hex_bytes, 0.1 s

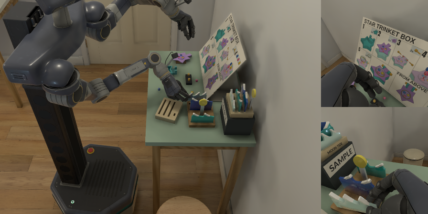R 140 1031 1087, 69 72 8, 10 1 -99, 2, tips 15 38 124, 24 55 125, 6 55 125, -10 40 59, -21 40 53. L 145 801 1251, 31 88 -37, -51 -18 -84, 13, tips 15 -33 124, 24 -60 126, 6 -61 125, -10 -40 66, -22 -39 59. Base. Camera 1103, 1 71 70, 100 -1 0

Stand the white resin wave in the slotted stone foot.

7BC81C7818A27D7787FFF80080080080080080080080080080180B7EE7FB80C7EA800800800800800800DD3800800800800800800800800800800800800800800800800800800
